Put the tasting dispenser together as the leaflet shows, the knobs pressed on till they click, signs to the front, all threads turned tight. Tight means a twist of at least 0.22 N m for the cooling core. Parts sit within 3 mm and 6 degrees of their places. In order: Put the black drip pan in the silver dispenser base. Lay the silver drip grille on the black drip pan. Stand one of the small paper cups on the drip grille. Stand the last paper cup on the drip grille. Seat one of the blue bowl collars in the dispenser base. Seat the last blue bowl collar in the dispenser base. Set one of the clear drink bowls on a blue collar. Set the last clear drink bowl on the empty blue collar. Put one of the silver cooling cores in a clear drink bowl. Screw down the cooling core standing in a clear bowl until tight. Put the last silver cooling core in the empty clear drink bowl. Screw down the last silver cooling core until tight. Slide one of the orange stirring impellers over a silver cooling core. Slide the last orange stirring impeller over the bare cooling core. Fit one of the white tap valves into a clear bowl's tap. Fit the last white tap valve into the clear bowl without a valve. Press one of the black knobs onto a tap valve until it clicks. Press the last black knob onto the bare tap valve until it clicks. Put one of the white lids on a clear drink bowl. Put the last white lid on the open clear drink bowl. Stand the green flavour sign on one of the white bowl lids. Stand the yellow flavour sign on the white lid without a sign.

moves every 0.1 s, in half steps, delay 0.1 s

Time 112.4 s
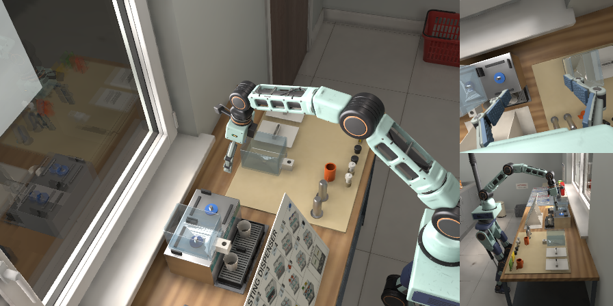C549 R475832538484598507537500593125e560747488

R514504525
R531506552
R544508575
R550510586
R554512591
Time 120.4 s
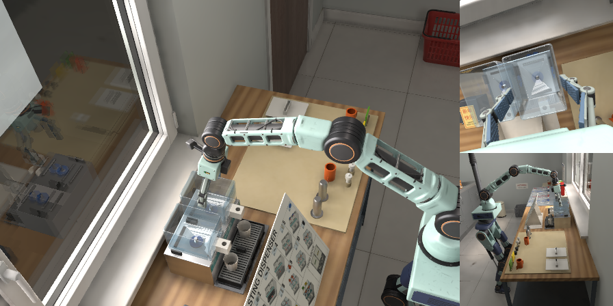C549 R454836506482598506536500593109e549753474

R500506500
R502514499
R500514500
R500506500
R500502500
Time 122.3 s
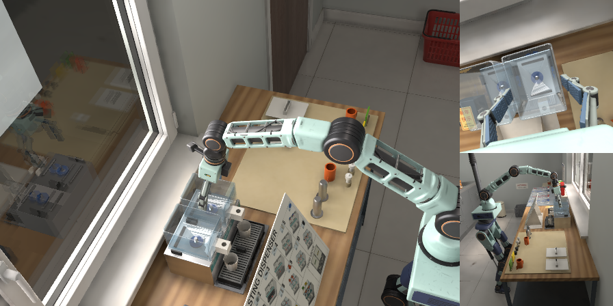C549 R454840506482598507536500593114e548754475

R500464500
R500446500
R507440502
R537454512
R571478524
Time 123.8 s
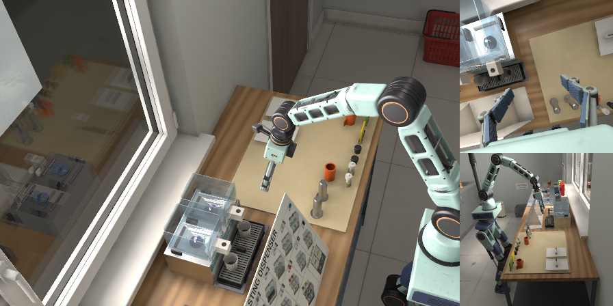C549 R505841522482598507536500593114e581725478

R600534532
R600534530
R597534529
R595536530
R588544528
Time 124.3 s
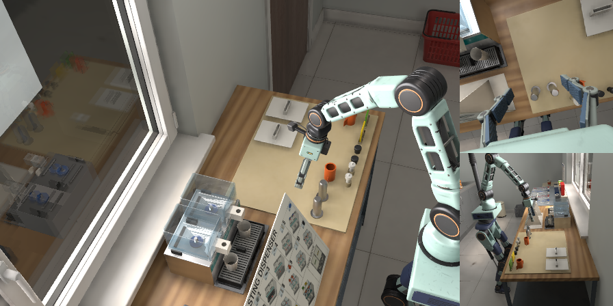C549 R533850531483598506536501593114e592722482

R573550523
R544548513
R517540504
R502524499
hold
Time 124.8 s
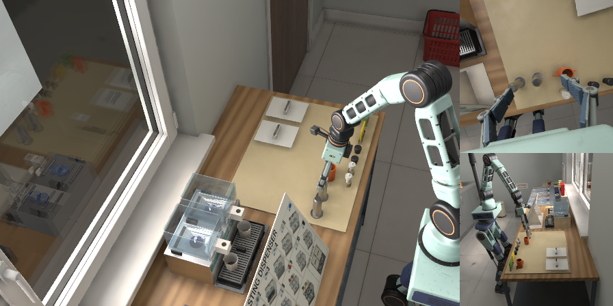C549 R549863536483598506536501593114e595725490

hold
hold
hold
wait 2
R500500500500500500460
R500500500500500500460
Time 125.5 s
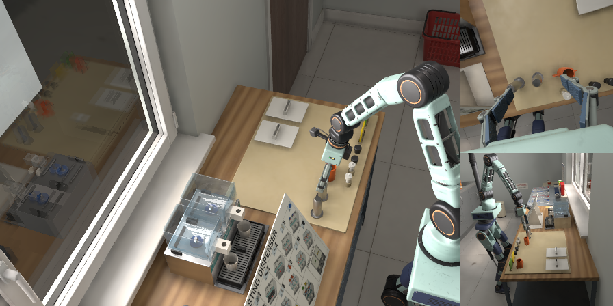C549 R549863536483598506536500593114e595725490

R500500500500500500460
R500500500500500500460
R500500500500500500460
R500500500500500500471
hold
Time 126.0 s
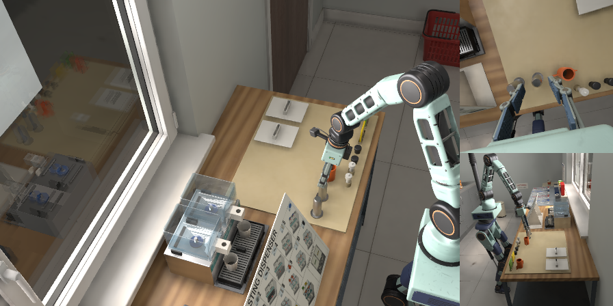C549 R549863536483598506536500593053e595725490

hold
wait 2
R500510500
R498526501
R498538501
R498542501
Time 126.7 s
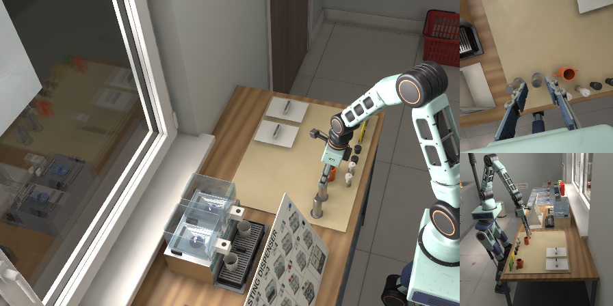C549 R549866536484598506536500593046e593727492

R500536500
R501528502
R501518502
R500506500
hold
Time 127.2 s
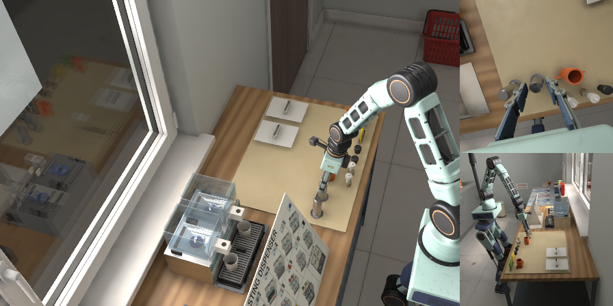C549 R548875536484598506536500593046e590731497

hold
hold
R500500500500500500460
R500500500500500500460
R500500500500500500460
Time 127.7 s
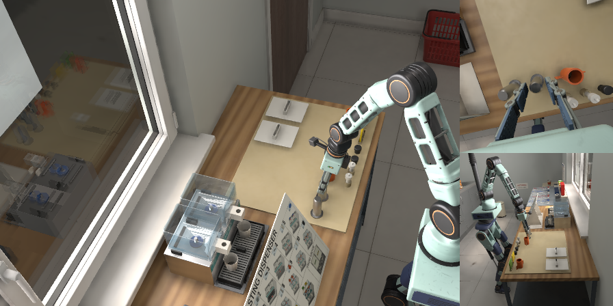C549 R548875536483598506536500593041e590731497

R500500500500500500464
hold
hold
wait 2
R500478500
R500450500
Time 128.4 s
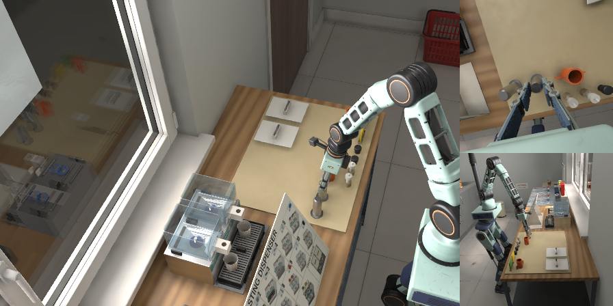C549 R548875536483598506536500593029e590731497

R500422500
R500404500
R498394501
R498390501
R498390501499500498500
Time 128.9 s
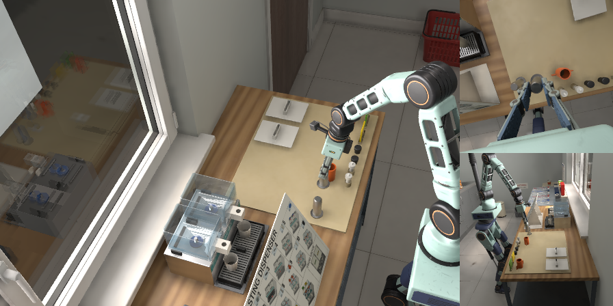C549 R548853536483598506536500593029e598721484

R498390501
R498392501
R491394499
R467404493
R442422482
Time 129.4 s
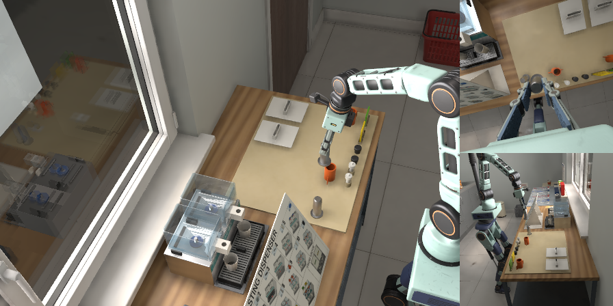C549 R547823536484598506536500593029e607714469

R415452475
R400480468
R395498467
R395500467
R395500466
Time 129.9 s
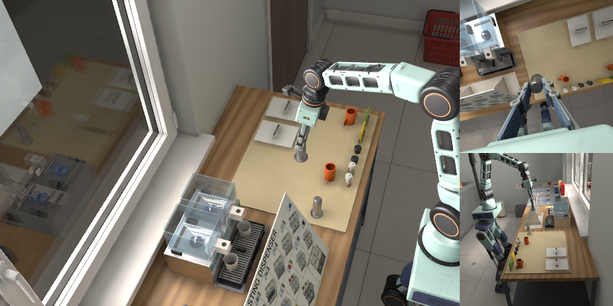C549 R525811529485599506536500593029e599716471

R400502468
R416502472
R441500480
R470498488
R490498497
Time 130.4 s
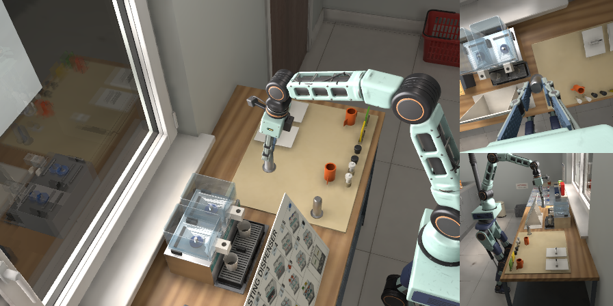C549 R501812521485599506536500593029e586722475

hold
hold
hold
hold
B500502500
R500500500 B500507500
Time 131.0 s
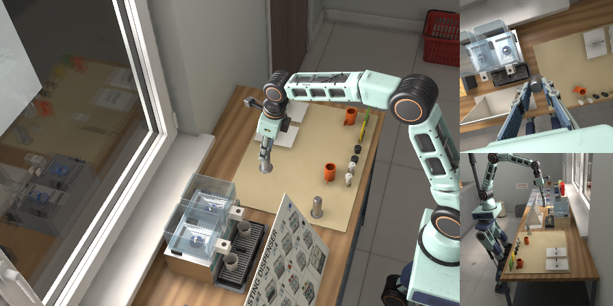C549 R500811520484599506536500593029e585722475

B500514500
B500521500
B500527500
B500531500
B500532500
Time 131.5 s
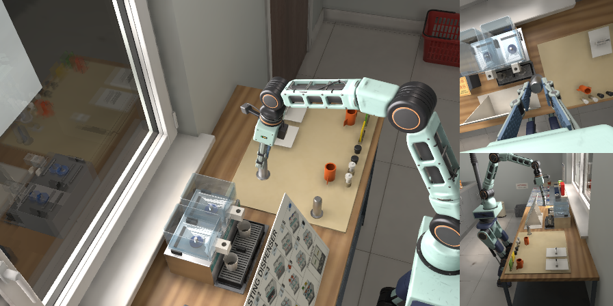C549 R496811513484599506536500593029e582722467

B500531500
B500530500
B500527500
B500522500
B500514500
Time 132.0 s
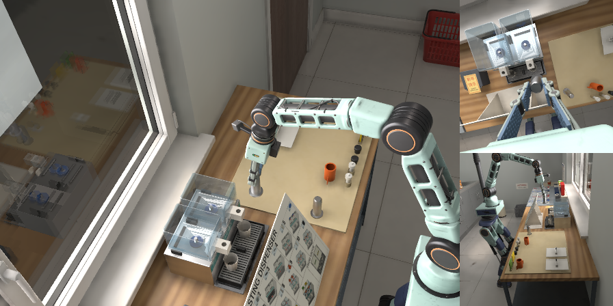C549 R490811496484599506536500593029e576722451

B500507500
hold
hold
hold
hold
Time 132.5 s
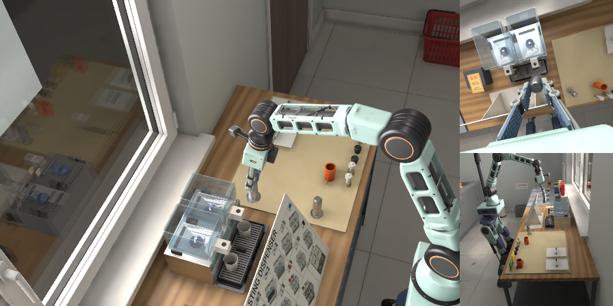C549 R489811493484599506536500593029e575722447

hold
R475500490
R448500481
R424500476
R412500472
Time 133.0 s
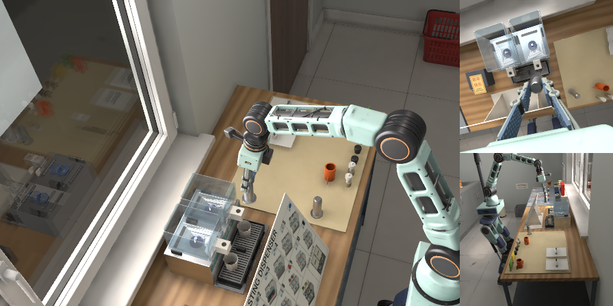C549 R484811491484599506536500593029e571724448

R407500469
R404500468
R406500468
R407504469
R412518472
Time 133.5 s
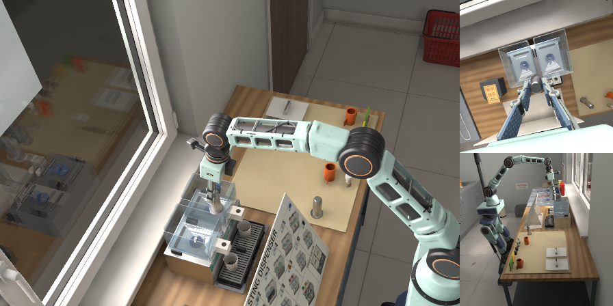C549 R458811483485599506536500593029e551739449

R422538474
R447564484
R474582493
R493584498
R499570503
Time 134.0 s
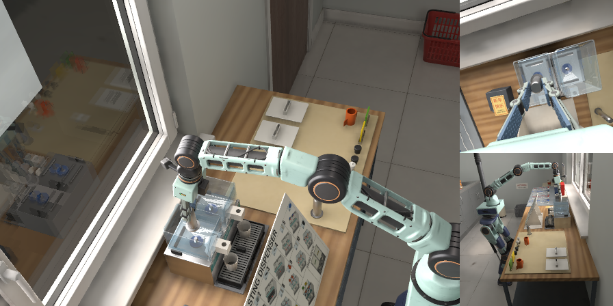C549 R441825477485599506536500593029e536757448

R501552502501500502500
R500534500
R502516499
hold
hold
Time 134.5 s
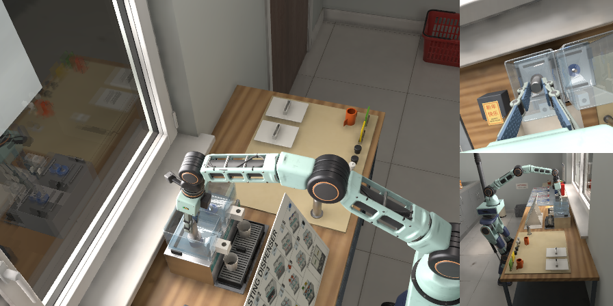C549 R441838477484598506536500593029e536758448

hold
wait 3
R502504499
R504510500
R503510501
R500508500
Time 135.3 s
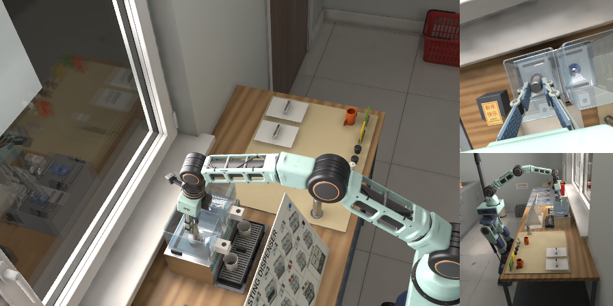C549 R441840477484598506536500593029e536758448

R500510500
R502510499
R502506499
hold
hold
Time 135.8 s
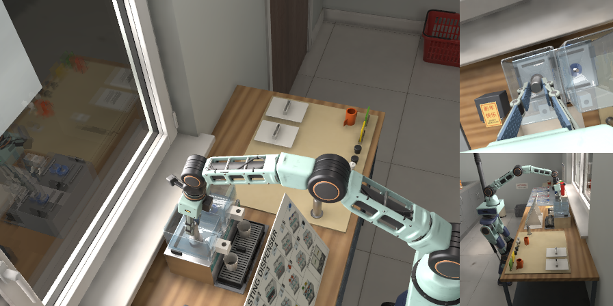C549 R441841477483598506536500593029e536758449

R500504500500500500514
hold
hold
hold
R500496500499500496500
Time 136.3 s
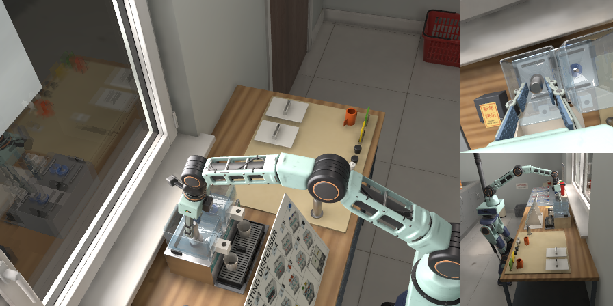C549 R441842477483598506536500593043e536758449

R498490501497500493500
R498486501496500491500
R498484501496500491500
R500488500499478492500
R500496500504438494500
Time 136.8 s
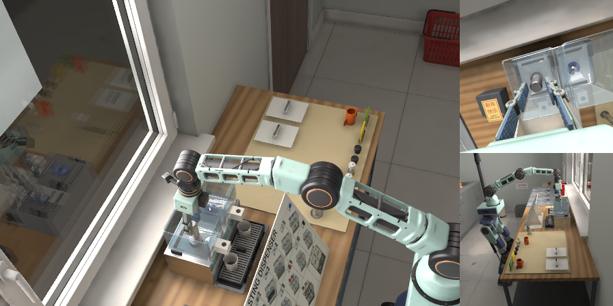C549 R441839477490599504534500594043e532765449

R501498502507410495500
R500498500507400497500
R500502500509398496500
R500500500510400498500
R500500500507400497500
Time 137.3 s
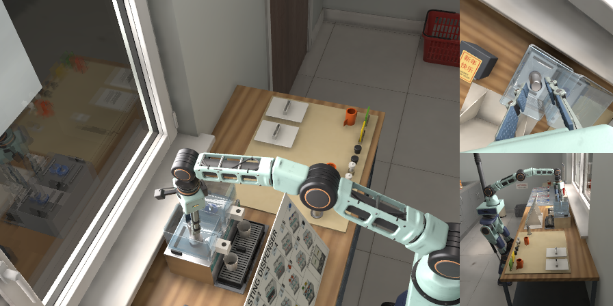C549 R441838477491600503451493587043e531769450

R500500500509400496500
R500502500509400496500
R499500498507400497500
R500500500507400497500
R500500500510400498500
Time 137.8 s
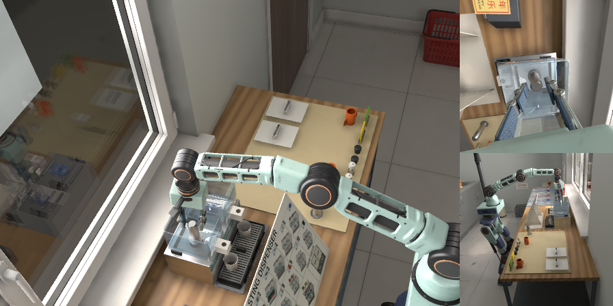C549 R441838477492600503401491510043e532769452

R500498500510400498500
R500498500507400497500
R500502500507400495500
R500502500509400496500
R500500500508424499500
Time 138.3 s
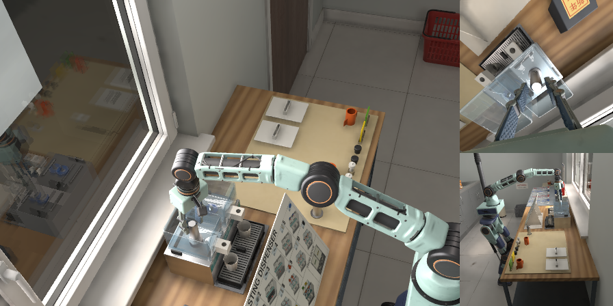C549 R441838477492600503435497424043e532770454

R500498500504462499500
hold
hold
hold
hold
hold
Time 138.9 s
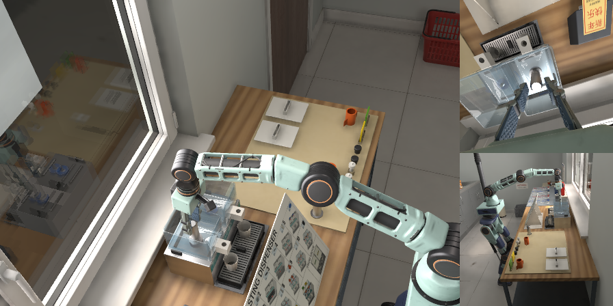C549 R441838477492600503457499410043e532770454

R501502502
hold
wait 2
R500500500500500500483
hold
hold
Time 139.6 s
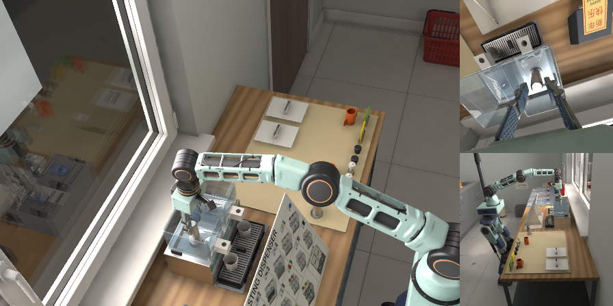C549 R441838477492600503457499410040e532770454

hold
R501500502498506501500
R501500502496544501495
R501500502494584502500
R501498502493600503500
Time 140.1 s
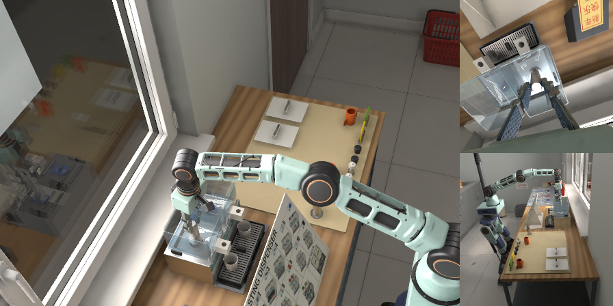C549 R441838477492600503444498417029e532770454

R501498502491602504500
R501498502491602504500
R501500502491606505500
R501500502491604505500
R501500502491602504500
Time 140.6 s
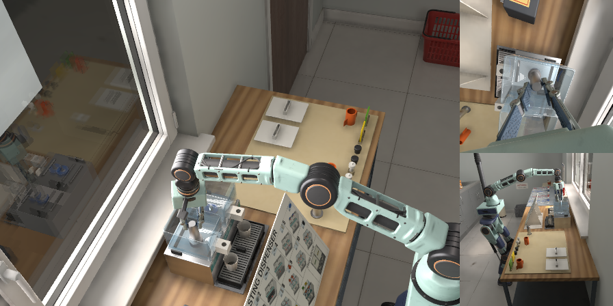C549 R441839477492600503400492500029e532769452

R500500500491604504500
R500500500493602503500
R498500501493602503500
R499500503491604504500
R499500503491604504500
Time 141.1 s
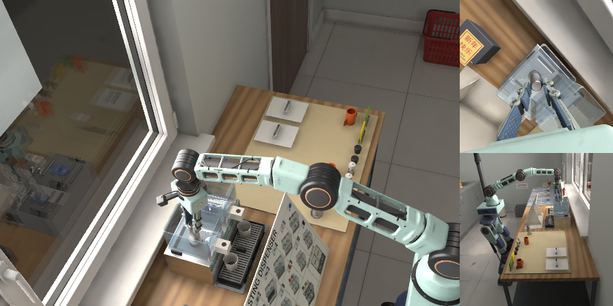C549 R441839477492600503445493583029e531768450

R499500503493604503500
R498498501493604503500
R499498503491606504500
R499498503491604505500
R499500503493602505500e500494500
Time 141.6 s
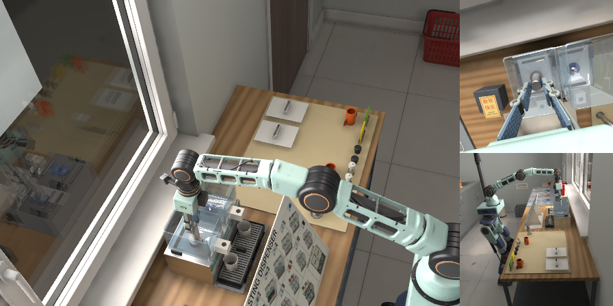C549 R441839477492600503540501591029e531768448

R499500503493604503500
R500500504491606504500
R500500504491604505500
R500500504491602505500
R500500504491604505500
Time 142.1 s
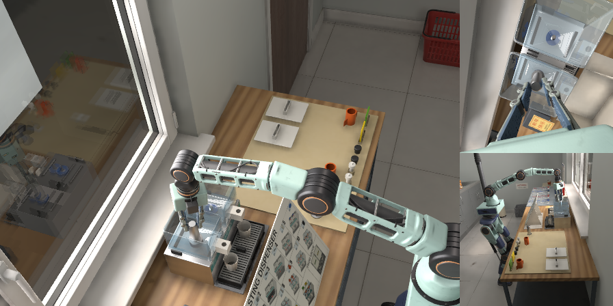C549 R441839477492600503598507516029e530768447

R500500504491604505500
R501500504493604503500
R501500504493602503500
R501500504493604503500
R501500504493606503500
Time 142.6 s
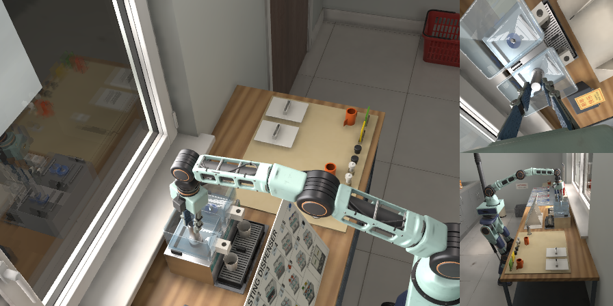C549 R441839477491600503568508427029e530768445

R501500504493604503500
R501500504493596503500
R501498504496560501500
R501498504500522500500
R501498504500504500500
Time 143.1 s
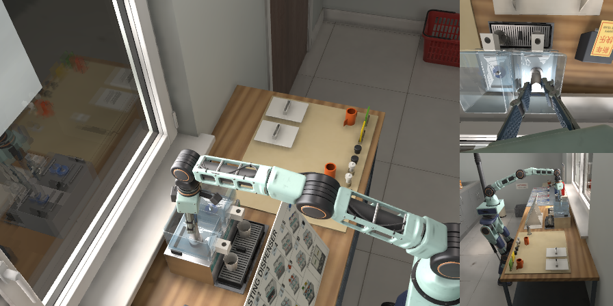C549 R441839477491600503489502401029e529768443

hold
R501498504500498500511
hold
hold
hold
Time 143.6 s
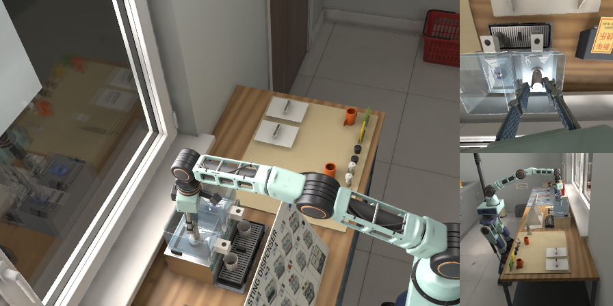C549 R441839478491600503487502401040e529768443

R499500496500492500500
R499500498504456499500
R500500500507418497500
R500500500509400496500
R500500500509396496500
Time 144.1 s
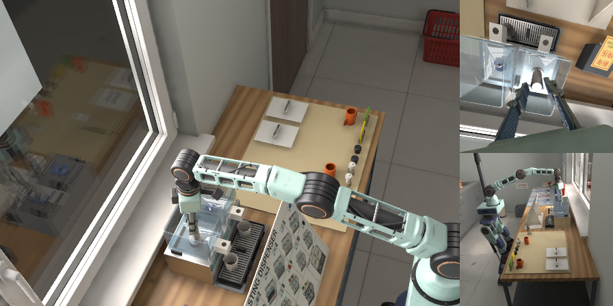C549 R441839477491600503520505402040e529768444

R500500500507394497500
R500500500507398497500
R500500500509398496500
R500500500509396496500
R500500500507396497500
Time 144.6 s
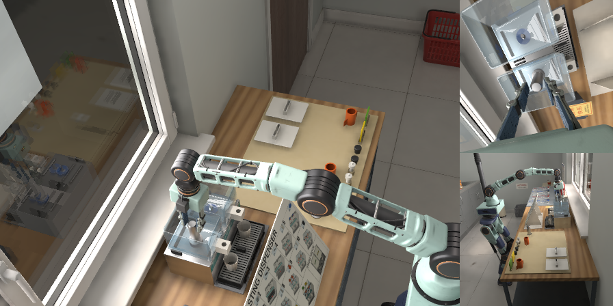C549 R441839477491600503593509464040e530768446

R500500500507396497500
R500500500509398496500
R500500500509396496500
R500500500509396496500
R500500500507398497500
